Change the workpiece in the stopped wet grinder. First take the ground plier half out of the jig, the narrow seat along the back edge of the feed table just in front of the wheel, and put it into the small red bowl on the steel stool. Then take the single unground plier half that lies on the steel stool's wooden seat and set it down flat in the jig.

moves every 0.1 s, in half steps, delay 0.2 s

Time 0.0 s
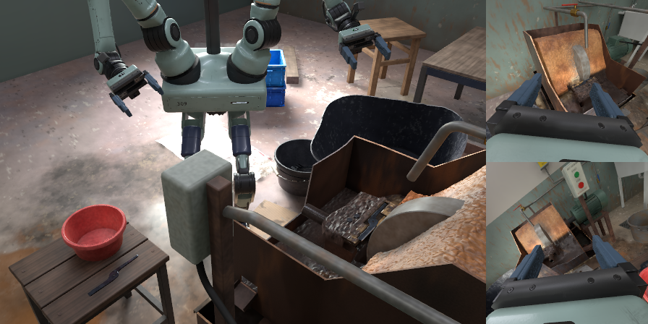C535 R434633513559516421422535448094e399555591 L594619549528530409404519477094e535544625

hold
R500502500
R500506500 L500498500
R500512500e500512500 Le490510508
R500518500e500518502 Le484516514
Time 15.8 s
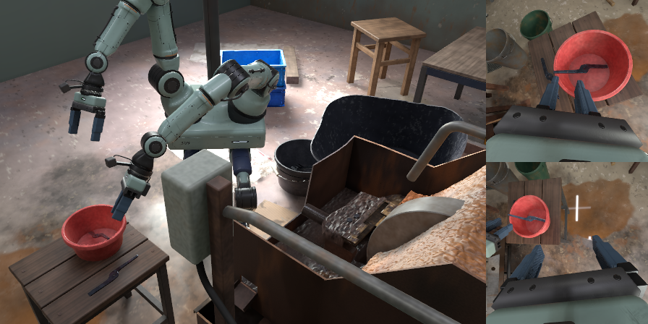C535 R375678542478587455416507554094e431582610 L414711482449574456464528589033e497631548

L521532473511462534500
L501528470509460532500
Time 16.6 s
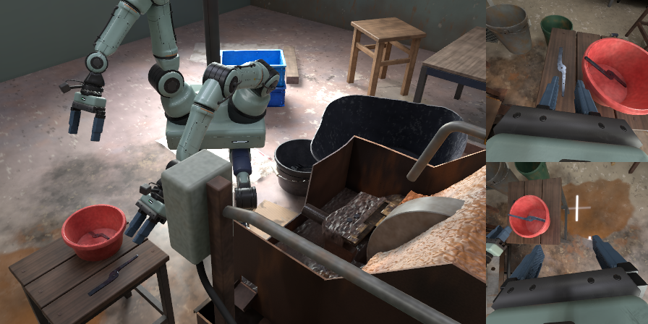C535 R375678542478587455416506554094e431582610 L420724472444560442429501570033e481638551

L500502500
hold
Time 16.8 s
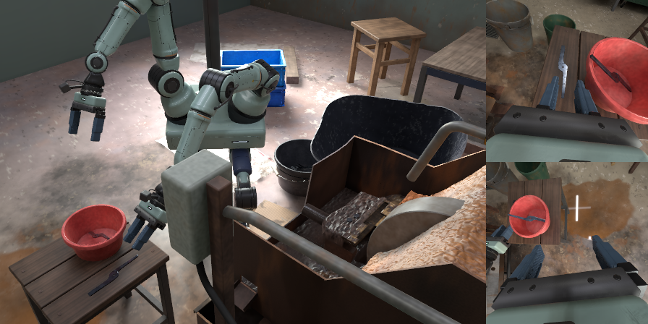C535 R375678542478587455416507554094e431582610 L419726472445559441427500569033e481639551

hold
hold
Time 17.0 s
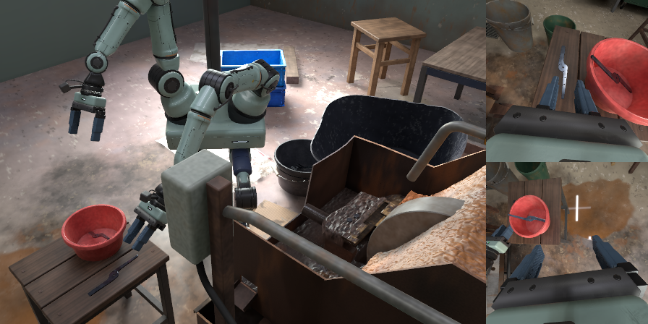C535 R375678542478587455416507554094e431582610 L419727472444559441427500569033e481640551

L498522498
L496540496
L496552494
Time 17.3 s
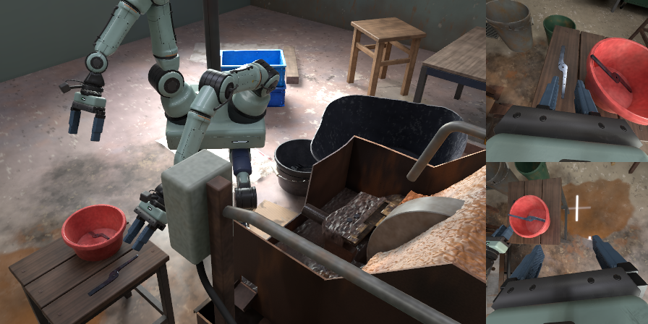C535 R375678542478587455416507554094e431582610 L419727472444559441427500569033e480640551

L496548494
L496538496
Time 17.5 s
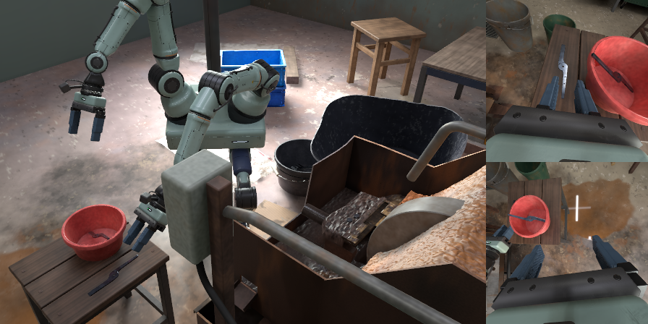C535 R375678542478587455416507554094e431582610 L419730471445559441427500569033e479644551

L496530496
L496520496
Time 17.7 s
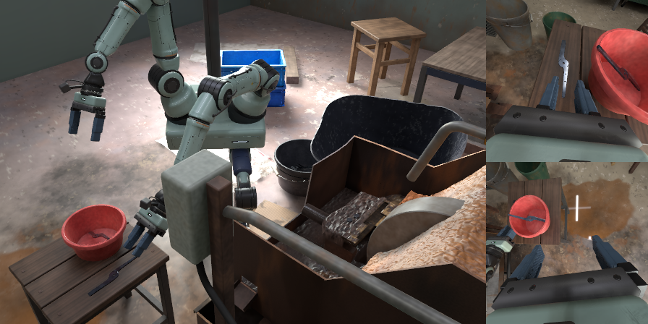C535 R375678542478587455416507554094e431582610 L418734471445559441427500569033e479647550

L498516498
hold
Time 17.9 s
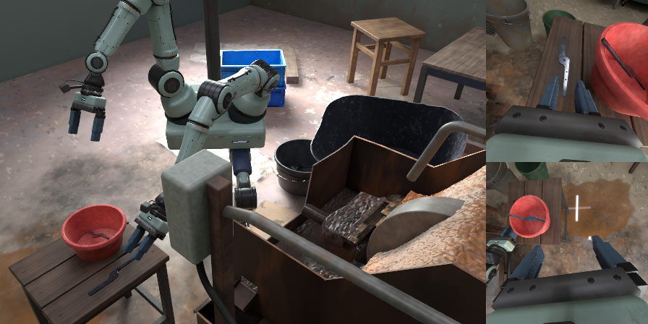C535 R375678542478587455416507554094e431582610 L418736471444559441427500569033e479649550

L500506500500500500467
L500506500
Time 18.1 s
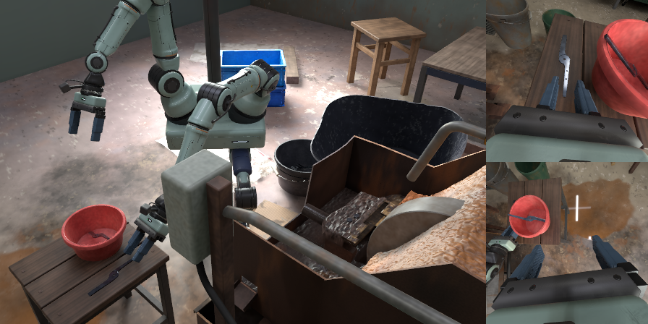C535 R375678542478586455416507554094e431582610 L418737470444559441427500569033e478650550

hold
hold
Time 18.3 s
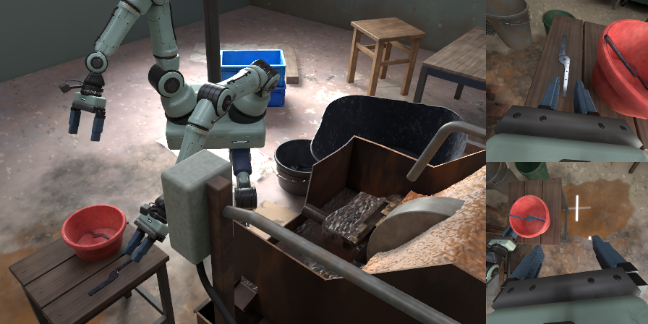C535 R375678542478586455416507554094e431582610 L418737470444559441427500569006e478650550

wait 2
L510504504
L520504509e512490494
L536502513500504500500
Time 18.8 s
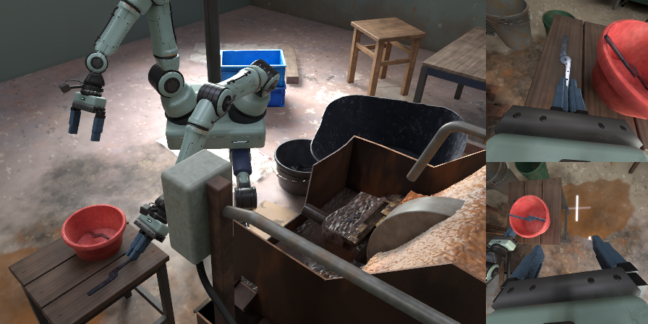C535 R375678542478586455416507554094e431582610 L418737470444559441427500569006e478650550

L550500517500510498500
L561500524502518498500
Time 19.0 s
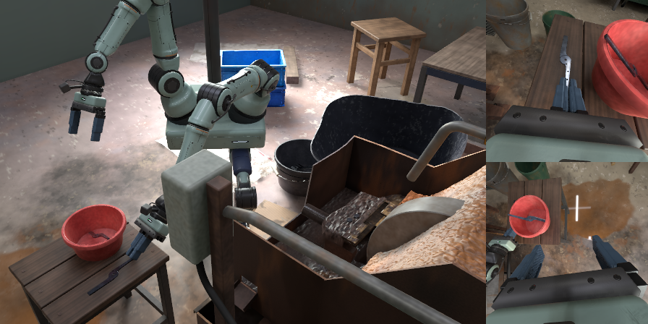C535 R375678542478587455416507554094e431583610 L419737471444558441427500569006e480648549

L571500530502524498500
L577500532500528500500
